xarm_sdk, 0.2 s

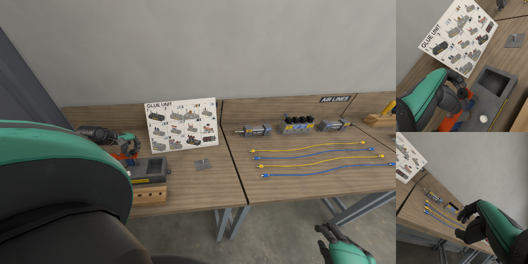R 365 -168 184, 70 11 -71, 65 31 69, 19, tips 15 30 124, 24 64 125, 6 64 125, -10 40 66, -22 39 59. L 277 559 163, -1 0 -100, -97 -25 1, 27, tips 14 -26 124, 24 -68 125, 5 -68 124, -9 -40 60, -21 -40 55. Base. Head 34 40. Camera 72 48 668, 63 44 -64, 56 -83 0
right.set_servo_cartesian([364.8, -168.5, 184.3, 135.6, 8.3, 107.1])
right.set_gripper_position(172)
right.move_thumb(15.0, 29.6, 124.2)
right.move_index(23.9, 63.8, 124.9)
right.move_middle(6.5, 64.1, 125.3)
right.move_ring(-9.8, 40.1, 66.2)
right.move_little(-21.5, 39.4, 59.2)
left.set_servo_cartesian([276.7, 559.3, 163.0, 179.4, 0.1, -75.8])
left.set_gripper_position(239)
left.move_thumb(14.5, -26.1, 123.8)
left.move_index(24.2, -68.0, 124.9)
left.move_middle(5.1, -68.1, 124.4)
left.move_ring(-9.4, -40.0, 60.5)
left.move_little(-21.4, -40.1, 54.5)
base.move(0.0, 0.0, 0.0)
head.move(34.4, 39.6)

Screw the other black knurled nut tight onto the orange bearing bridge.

right.set_servo_cartesian([365.2, -168.0, 184.2, 135.7, 8.3, 107.1])
right.set_gripper_position(175)
right.move_ring(-9.9, 40.0, 65.9)
right.move_little(-21.5, 38.9, 59.2)
left.set_servo_cartesian([277.8, 560.1, 163.3, 179.8, 0.6, -47.7])
left.set_gripper_position(226)
left.move_thumb(15.8, -27.7, 123.8)
left.move_index(24.1, -67.6, 125.0)
left.move_middle(5.3, -68.5, 124.4)
left.move_ring(-9.5, -40.1, 59.7)
left.move_little(-21.2, -40.0, 54.6)
base.move(0.0, 0.1, 0.0)
head.move(34.3, 39.6)
